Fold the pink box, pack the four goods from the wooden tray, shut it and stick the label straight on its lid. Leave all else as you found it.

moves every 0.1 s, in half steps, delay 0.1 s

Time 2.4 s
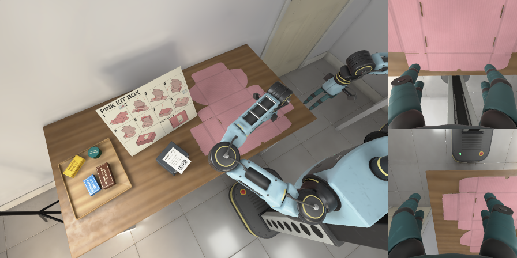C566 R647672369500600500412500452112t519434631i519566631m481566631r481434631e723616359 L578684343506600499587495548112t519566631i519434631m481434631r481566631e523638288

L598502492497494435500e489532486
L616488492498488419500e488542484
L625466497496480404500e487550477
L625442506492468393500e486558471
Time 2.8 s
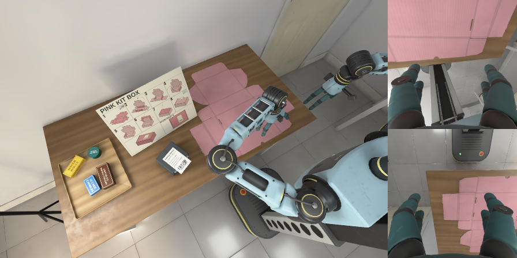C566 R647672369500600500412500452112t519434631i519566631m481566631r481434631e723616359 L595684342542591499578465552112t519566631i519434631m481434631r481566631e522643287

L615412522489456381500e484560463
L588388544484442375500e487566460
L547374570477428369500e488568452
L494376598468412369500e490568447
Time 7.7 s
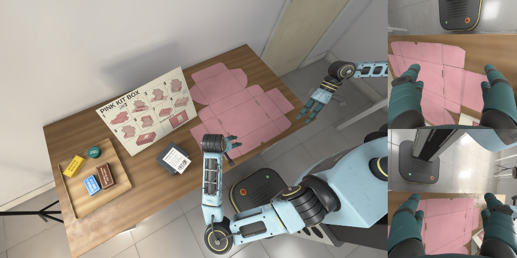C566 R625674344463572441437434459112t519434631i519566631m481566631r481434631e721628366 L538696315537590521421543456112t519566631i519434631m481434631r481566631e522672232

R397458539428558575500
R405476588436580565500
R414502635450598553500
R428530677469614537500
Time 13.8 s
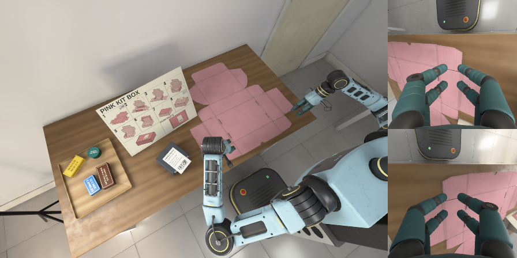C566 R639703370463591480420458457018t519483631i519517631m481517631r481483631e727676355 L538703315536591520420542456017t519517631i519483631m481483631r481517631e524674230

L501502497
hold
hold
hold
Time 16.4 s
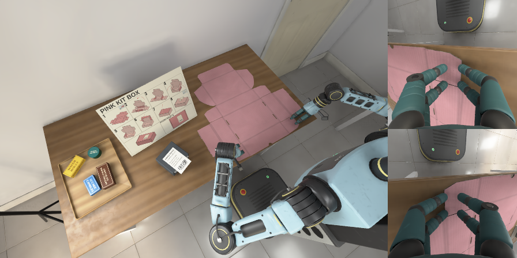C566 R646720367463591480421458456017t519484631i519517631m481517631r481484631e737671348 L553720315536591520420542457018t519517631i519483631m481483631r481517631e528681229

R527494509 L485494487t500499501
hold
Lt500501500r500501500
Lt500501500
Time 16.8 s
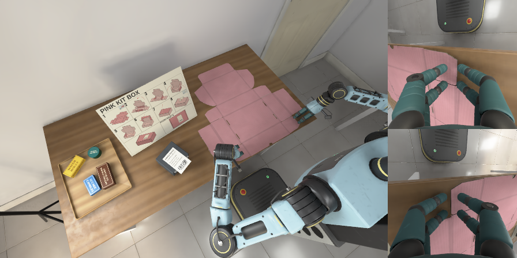C566 R650719368463590480421457456018t519483632i519517631m481517631r481483631e740665347 L551719314537591520420542457016t519516632i519483631m481483631r481516631e528679227

R502498499
hold
R497500499 L502500499
R488504497 L504504503500498500500
R483506497 L504506505
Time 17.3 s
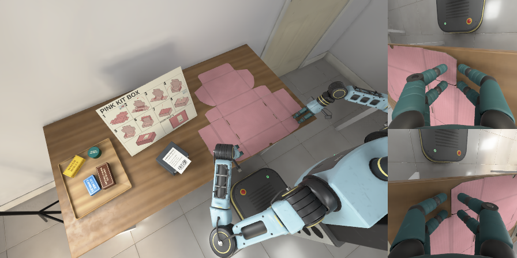C566 R650719368463590479421457456018t519483632i519517631m481517631r481483631e740665347 L551719314537591520420542457018t519517632i519483631m481483631r481517631e528679227

R483506497 L507506505
R486506494 L512504506
R481504489 L517504507
R483504488t500499500 L517502507
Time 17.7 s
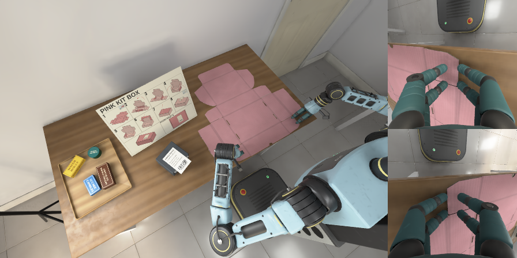C566 R647720368463591480421458456017t519484631i519517631m481517631r481484631e737669348 L552720315537591521421542456017t519516631i519483631m481483631r481517631e528680228

R487502491 L512500506t500501500
R493498495 L508496503
R496490495 L505490502r500499500
R496482495r500502500 L504482500
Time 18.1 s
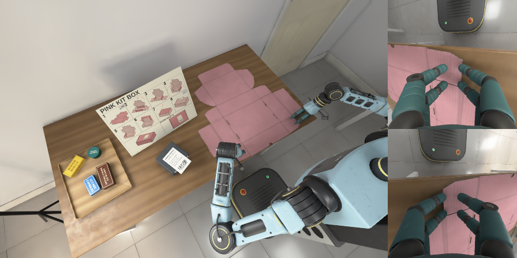C566 R646719367463591480421458456019t519482631i519517631m481517631r481481631e736671348 L554719316536591520420542456019t519518631i519483631m481483631r481518631e528681229

R497474495 L505474502t500498500r500498500
R494466492t500502499r500503499 L510466502t500497499r500497499
R490460489t500503499 L514460506
R482456486t500504499r500505499 L522456509t500496499r500496499
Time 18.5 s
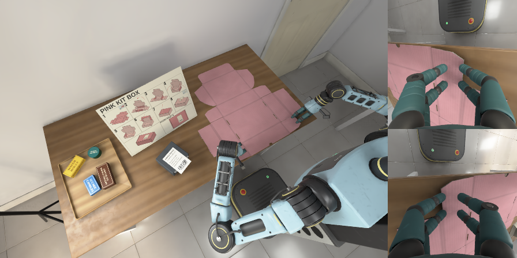C566 R645715367463591480421458456020t519480632i519517631m481517631r481480632e736670349 L554715316536591520420542456020t519520632i519483631m481483631r481520632e527680230

R474456484t500505499 L528454513t500495499r500495499
R465456479t500504498i500498499m500498499r500505498 L537454517t500494498r500493498
R458458474t500507498i500493498m500493498r500510497 L544458521t500494498i500504499m500504499
R452464470t500509497i500491497m500491497r500513496 L551464527502500495500t500491497i500509497m500509497r500488496
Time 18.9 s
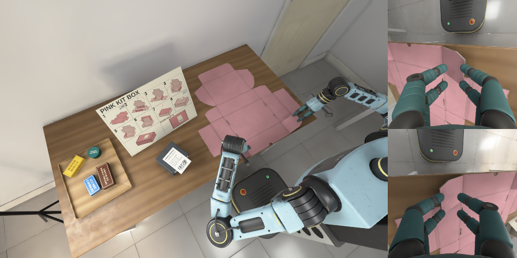C566 R642707365464591481420459456022t519478632i519516631m481516631r481477632e733672351 L557707318535591520420540456022t519522632i519483631m481483631r481522632e526680234

R447472468496498506500 L556472528503500492500
R443482465493498512500t500509498i500495498m500495498r500513497 L560482531507500488500t500491498i500507497m500507497r500488496
R442492464489500519500t500506499i500496498m500496498r500510497 L560492531509500482500i500505498m500505498r500490498
R443498465484500526500t500501501i500496498m500496498r500506499 L557498530514500473500t500499501i500504498m500504498r500494499
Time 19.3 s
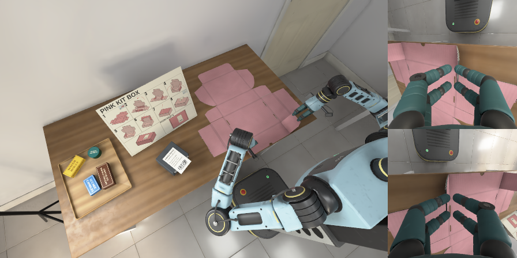C566 R634701361462590480421457455001t519491627i519508628m481508628r481491627e726676356 L565701322537590521421543456001t519508627i519492628m481492628r481508627e525682243

R449502467480500532500t500498502r500503500 L553502527519500466500i500502499m500502499r500500501e531540491
R452508470477500540500t500495503i500499500m500499500r500498502 L551506527523500460500t500506504i500499501m500499501r500504503
R455512471475500545500t500493504i500502501m500502501r500496503 L547512524525500455500t500508504i500497501m500497501r500506503
R457520472478500542500t500492504i500504501m500504501r500494503 L544520523523500460500t500508504i500496502m500496502r500507504
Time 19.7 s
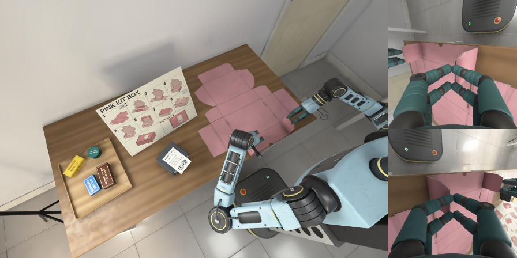C566 R625700356447579471431439461000t519494626i519508628m481508628r481495626e724681354 L574700327553579529430561462000t519506627i519492629m481491629r481506627e529688244

R458530474484500530500t500492504i500504502m500504502r500493504 L544530523517500472500t500508503i500496501m500496501r500507503
R462540476494500512500t500492503i500504501m500504501r500493503 L541540520506500490500t500508503i500496501m500496501r500507503
R465546479505500493500i500504501m500504501r500495502 L536546518497500508500t500505502i500494502m500494502r500508503
R473550482513500476500t500497501i500503501m500503501r500496501 L529550515489500523500t500504501
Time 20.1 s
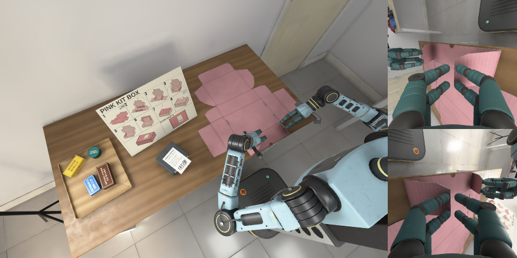C566 R618705352436568464441427466009t518487630i519512630m481512630r481488630e724687348 L581705331564569535440573467010t519514630i519487630m481487630r481512630e535694241

R482552486519500466500 L520554508483500533500t500504501m500497501r500504501
R490550494522500463500i500502501m500502501 L511550504480498536500t500502500
R497542499523500465500 L502542499480498536500i500499500r500502500
R503532501520502468500t500498501i500502501m500502501r500498501 L499532498483498533500r500501500
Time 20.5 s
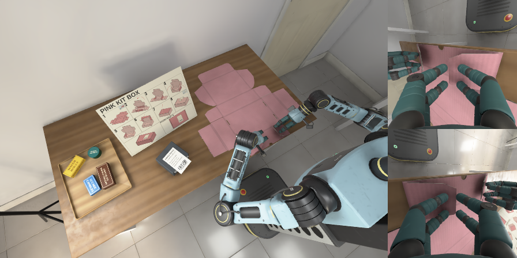C566 R616714350450582472429442460013t518485631i519515631m481515631r481486630e717690352 L584714332551582528429558461017t519517631i519483631m481484631r481516631e535695247

R503520501516502474500t500497501 L499520498486500527500
R502494499511500481500 L499492498489500519500t500500501
R504454498i500501500m500501500 L498452496
R516422506t500498500r500499500 L487422491
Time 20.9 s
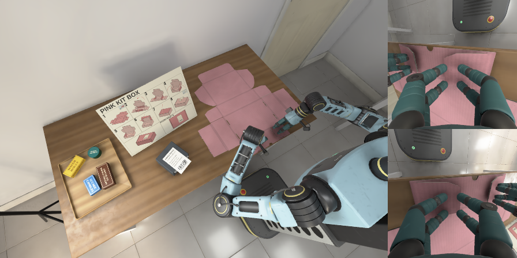C566 R616716351462590479422456456016t518483631i519516631m481516631r481484631e710691355 L583716332538590521421544456018t519517631i519483631m481484631r481517631e535695254

R536406518 L467406478e461458512
R559406529e530464516 L446408466e451444486
R575414539500500500500t500501500 L427414455e441428460
R570434535 L433432459t500500499e448428452
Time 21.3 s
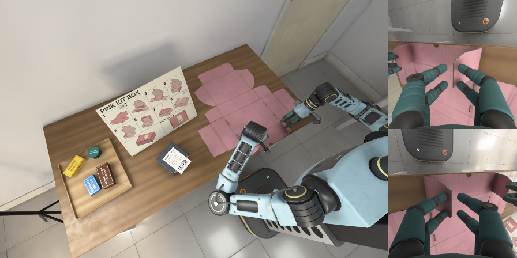C566 R622702354462590480421457455018t518482631i519517631m481517631r481483631e710686359 L577702329537591521421542456018t519517632i519483631m481484631r481517631e530690257

R547460524 L456456473e465448464
L480480485500502500500
hold
hold
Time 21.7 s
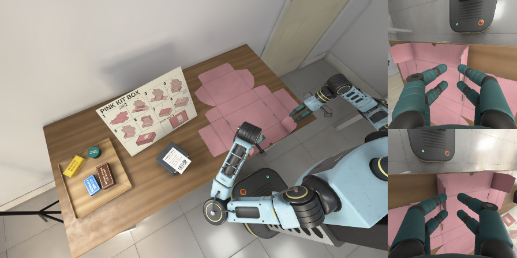C566 R630695358462590480421457455017t518483631i519517631m481517631r481483631e717681359 L570695325537591521421542456018t519517631i519483631m481484631r481517631e523681251

R502498499
hold
R501498502 L496500502
R498500528 L477502516
R496504560 L450504535
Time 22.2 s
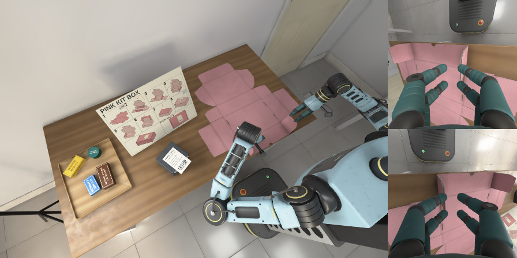C566 R630695358463590480421457455017t518483631i519517631m481517631r481483631e717681359 L569695325537591520421542456018t519517631i519483631m481484631r481517631e523680251

R493510599 L421508558
R490516625 L399514576
R484524641 L387524588
R478532648 L383534594
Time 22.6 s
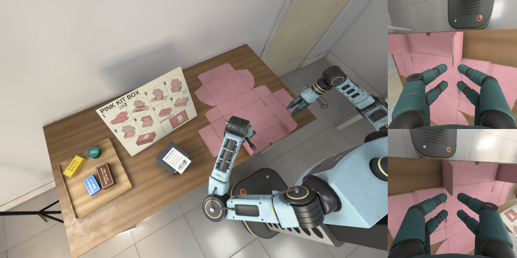C566 R628696372463590479421457456017t518483631i519517631m481517631r481483631e714680361 L559696333538590520421543457018t519517631i519483631m481484631r481517631e523680255

R475542650 L385544598
R473548651 L385550598
R472552649 L386552600
R472554645 L390554598
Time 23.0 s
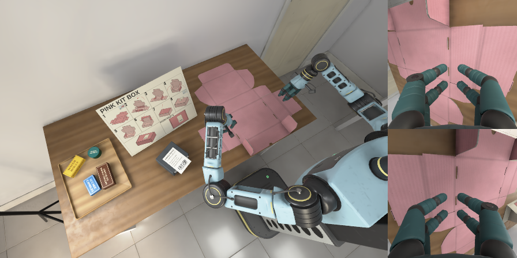C566 R625702396463590478422457456017t518483631i519517631m481517631r481483631e704679366 L540703349538590520421543457018t519517631i519483631m481484631r481517631e524679266

R473558628 L404558591
R474562606 L425562579
R478562569 L455562555
R481558534 L483558533
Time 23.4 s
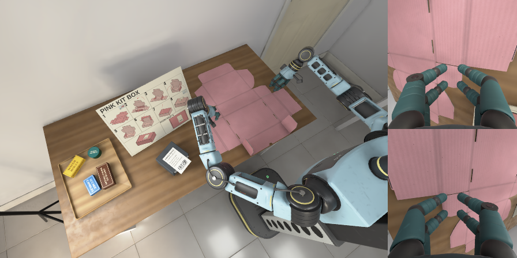C566 R620712418462590478422456456017t518483631i519517631m481517631r481483631e689675372 L523712365539590520421543457018t519517631i519483631m481484631r481517631e527675282

R485542510 L499542516
R488524497 L508524507
R487510491 L515510508
R483504488 L520504508
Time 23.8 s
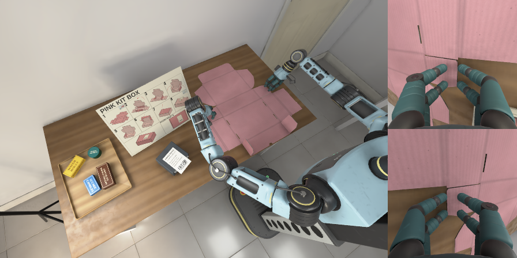C566 R617720423463590479421457455017t518483631i519517631m481517631r481483631e682674372 L521720369538590520421543457018t519517631i519483631m481484631r481517631e530675287

R486500489 L517500507
R490498494 L511498504t500500501
R493492495 L507492501
R496486495 L504486500r500498500
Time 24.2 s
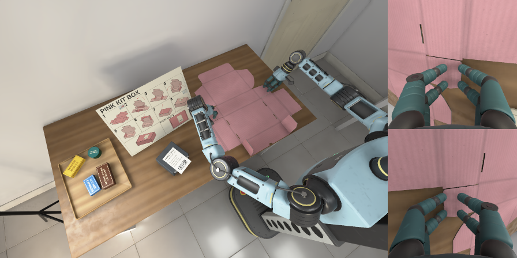C566 R615720422463591480421458455019t518482631i519517631m481517631r481482631e682675372 L523720370537591520420542456019t519518631i519483631m481484631r481519631e531675288

R496478495 L504478500t500498500r500498500
R495468494t500503499r500503499 L507468501
R491460491r500504499 L512460503t500496499r500496499
R485456487 L519456506
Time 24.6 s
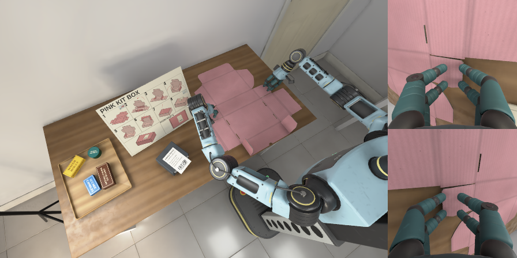C566 R615717422463591480421458455020t518481632i519517631m481517631r481481632e682674372 L524717371537591520420542456020t518519632i519483631m481484631r481519632e530674288

R476454483t500504499r500505499 L526454512t500495499r500495499
R470454479t500505499 L535454517t500494498r500494499
R461456474t500506498r500507498 L542456522t500493498r500493498
R455460471t500508498r500508498 L550460525t500491497r500491498
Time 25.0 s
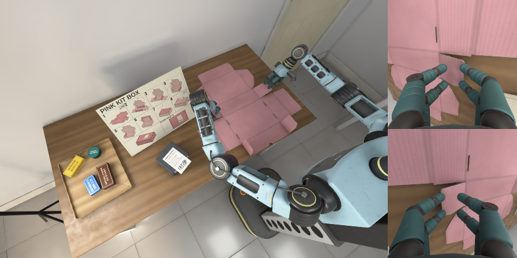C566 R612709420464591480421459455021t518479632i519517631m481517631r481479632e681672373 L526710372536591520420541456022t518521632i519483631m481484631r481521632e530672289

R449468467495500504500r500509498 L554468529502500495500t500490497r500491497
R446478466495500507500t500509498r500510498 L560478531505500491500r500491498
R443490465491500513500 L560488533506500486500t500492498r500493498
R443498465487500520500t501503500 L560496531510500480500t500497500r500498500
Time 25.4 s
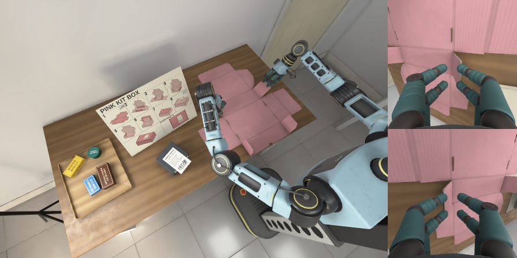C566 R606701417463591481421458455014t518486629i519517631m481517631r481486630e677669373 L532701375536591521420541456014t518513629i519483631m481484631r481513629e532670293

R447502468483500528500t501497502r500498502 L554502529515500471500t500503503r500503503
R451506468477500535500t501493504r500493503 L551506527519500462500t500507504r500507504
R455510471476500543500t501490505r500490504 L547512524524500457500t500510505r500510505
R456518473474500544500t500488505r500489504 L544518523525500455500t500512505r500512505
